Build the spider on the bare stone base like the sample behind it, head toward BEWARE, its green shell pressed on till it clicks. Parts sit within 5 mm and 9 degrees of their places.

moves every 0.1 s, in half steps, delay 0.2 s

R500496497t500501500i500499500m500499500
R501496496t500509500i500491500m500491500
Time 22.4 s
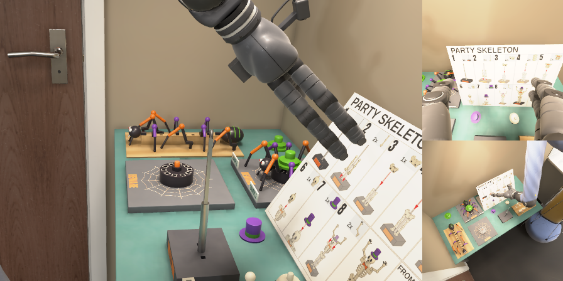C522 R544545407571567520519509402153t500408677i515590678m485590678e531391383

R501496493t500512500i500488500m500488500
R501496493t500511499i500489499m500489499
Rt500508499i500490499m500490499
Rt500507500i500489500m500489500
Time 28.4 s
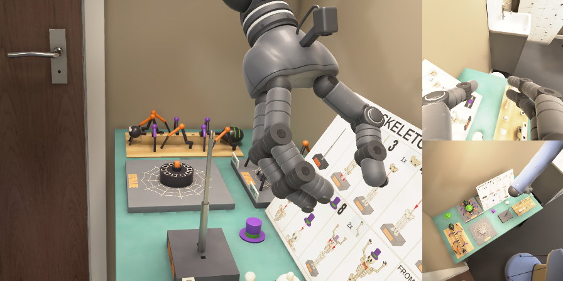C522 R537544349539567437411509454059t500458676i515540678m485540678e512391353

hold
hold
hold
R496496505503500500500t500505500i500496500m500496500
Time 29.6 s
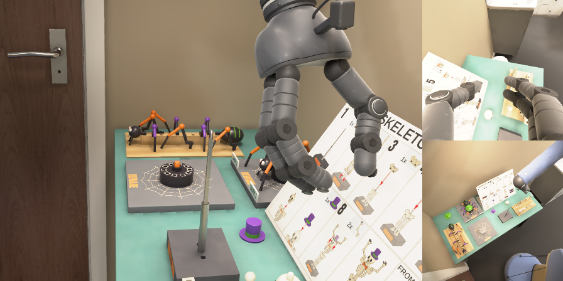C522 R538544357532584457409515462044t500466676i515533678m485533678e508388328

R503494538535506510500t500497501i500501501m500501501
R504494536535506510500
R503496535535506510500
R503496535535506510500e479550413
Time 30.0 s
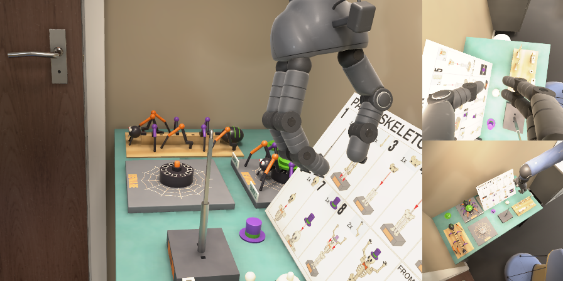C522 R540543366524595480406518471038t500470675i515530677m485530677e504395301

R504496536534506511500e479536430
R504496541534506511500e480544431
R505496542536508513500e483556431
R505496542535508514500
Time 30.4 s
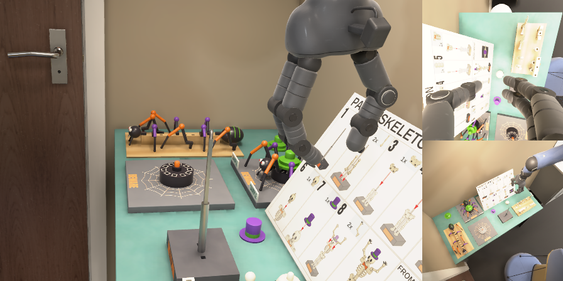C522 R541543375515599505403516480042t500467676i515531678m485531678e500404282

R505498542535508514500
R504498546535508514500
R501498551535508514500
R500498556533510516500
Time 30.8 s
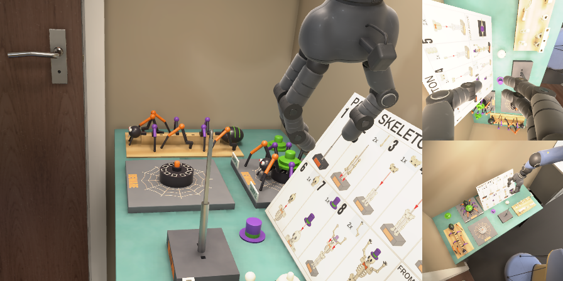C522 R543544385505595530401509489042t500467676i515531678m485531678e496415270

R498500562533512516500
R491502574530512516500
R485500585528514517500
R477502594520516513500
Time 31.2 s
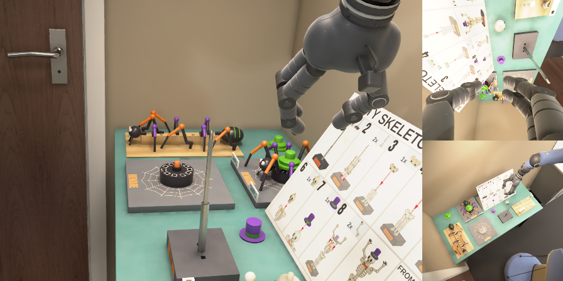C522 R543544399498585552400498498042t500467676i515531678m485531678e496426264

R469502598513516510500
R460502593507516508500
R456502585502516507500
R450502583502514507500
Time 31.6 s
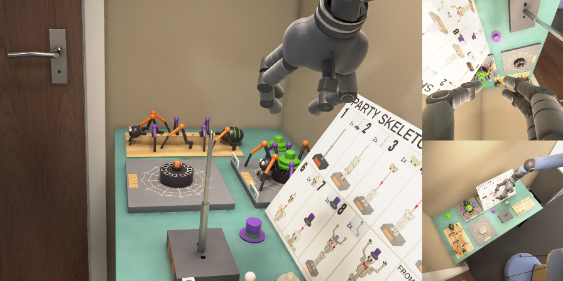C522 R538545421496577563401488509042t500467676i515531678m485531678e503446266

R442506584501514508500
R435506584501516508500
R430506583501516506500
R426506579501516506500
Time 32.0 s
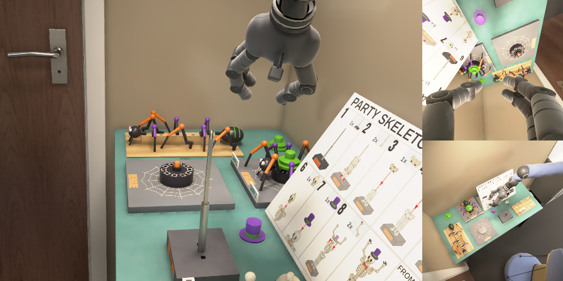C522 R526546440498576565404481520042t500467676i515531678m485531678e509476275

R424506578499516507500
R427506577498516506500
R426506579498516506500
R424508578496516505500
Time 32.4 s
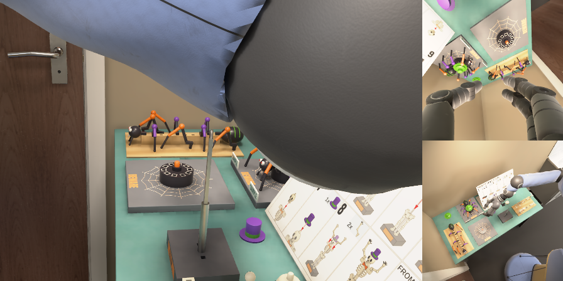C522 R511548458502576565408476531042t500467676i515531678m485531678e513501294

R425508576495514503500
R427510577495514503500
R427514577493516502500
R430514570493516499500
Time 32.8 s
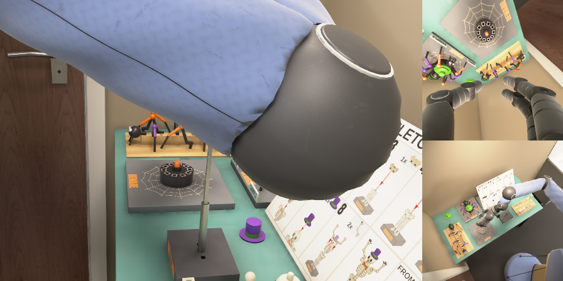C522 R495551475507578562413474542042t500467676i515531678m485531678e516518321

R440514560493514499500e504504612
R445514554493512499500e517470592
R451514550493510499500e522444588
R452516549491510498500e523430591
